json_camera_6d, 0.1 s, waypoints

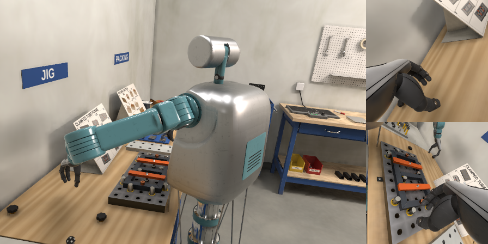R -44 92 1553, -10 95 30, -84 9 -54, 27, tips 15 26 124, 24 68 125, 6 68 125. L -469 249 1159, -8 95 30, 83 24 -51, 47, tips 15 -16 125, 24 -77 126, 6 -77 126. Base. Camera 733, 10 -95 -30
{"right": {"position": [-0.044, 0.092, 1.553], "rotation": [0.537, 0.306, -0.786, -0.838, 0.087, -0.539], "gripper": 0.027, "thumb": [0.015, 0.026, 0.124], "index": [0.024, 0.068, 0.125], "middle": [0.006, 0.068, 0.125]}, "left": {"position": [-0.469, 0.249, 1.159], "rotation": [0.556, -0.207, 0.805, 0.827, 0.236, -0.511], "gripper": 0.047, "thumb": [0.015, -0.016, 0.125], "index": [0.024, -0.077, 0.126], "middle": [0.006, -0.077, 0.126]}, "base": [0.000, 0.000, 0.000]}

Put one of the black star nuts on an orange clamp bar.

{"right": {"position": [-0.044, 0.092, 1.553], "rotation": [0.542, 0.303, -0.784, -0.835, 0.089, -0.543], "gripper": 0.026, "thumb": [0.015, 0.026, 0.124], "index": [0.024, 0.068, 0.125], "middle": [0.006, 0.068, 0.125]}, "left": {"position": [-0.495, 0.255, 1.146], "rotation": [0.471, -0.233, 0.851, 0.878, 0.218, -0.426], "gripper": 0.047, "thumb": [0.015, -0.016, 0.125], "index": [0.024, -0.078, 0.126], "middle": [0.006, -0.077, 0.126]}, "base": [0.000, 0.000, 0.000]}
